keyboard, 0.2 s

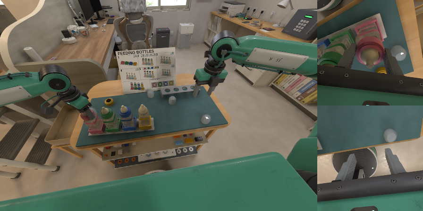R 205 343 364, 0 100 1, 99 0 16, 61. L -346 419 298, -1 100 0, -89 -1 45, 56. Base. Camera 1282, 0 76 64, 100 0 0

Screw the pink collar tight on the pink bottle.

L> x5
